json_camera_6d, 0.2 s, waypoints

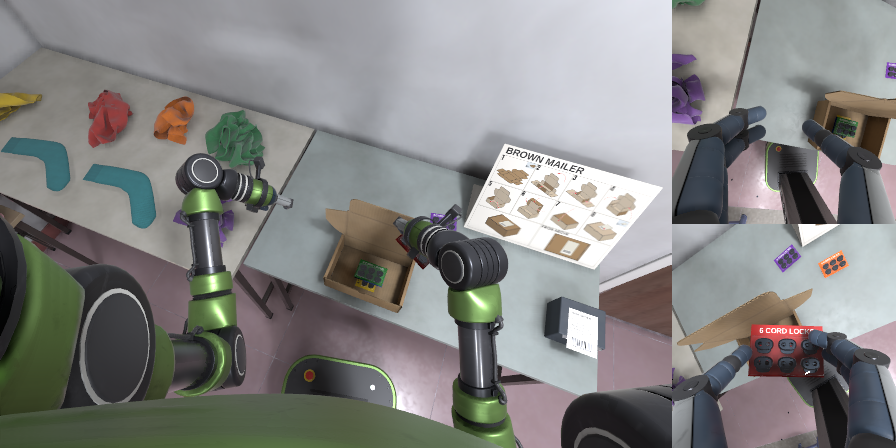R 184 42 726, 14 13 98, 74 65 -19, 70, tips 0 -45 145, 12 35 146, -12 50 147. L -157 -51 849, 20 16 97, 97 12 -22, 39, tips 0 29 145, 12 -28 147, -12 -27 146. Base. Camera 1784, 0 -46 -89
{"right": {"position": [0.184, 0.042, 0.726], "rotation": [0.662, -0.750, 0.004, 0.736, 0.648, -0.194], "gripper": 0.070, "thumb": [0.000, -0.045, 0.145], "index": [0.012, 0.035, 0.146], "middle": [-0.012, 0.050, 0.147]}, "left": {"position": [-0.157, -0.051, 0.849], "rotation": [0.154, -0.980, 0.126, 0.968, 0.124, -0.221], "gripper": 0.039, "thumb": [0.000, 0.029, 0.145], "index": [0.012, -0.028, 0.147], "middle": [-0.012, -0.027, 0.146]}, "base": [0.000, 0.000, 0.000]}

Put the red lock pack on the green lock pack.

{"right": {"position": [0.185, 0.042, 0.726], "rotation": [0.662, -0.750, 0.004, 0.736, 0.649, -0.193], "gripper": 0.054, "thumb": [0.000, -0.034, 0.144], "index": [0.012, 0.035, 0.146], "middle": [-0.012, 0.031, 0.146]}, "left": {"position": [-0.156, -0.051, 0.848], "rotation": [0.154, -0.980, 0.126, 0.968, 0.124, -0.220], "gripper": 0.039, "thumb": [0.000, 0.029, 0.145], "index": [0.012, -0.027, 0.147], "middle": [-0.012, -0.027, 0.146]}, "base": [-0.001, 0.004, -0.014]}
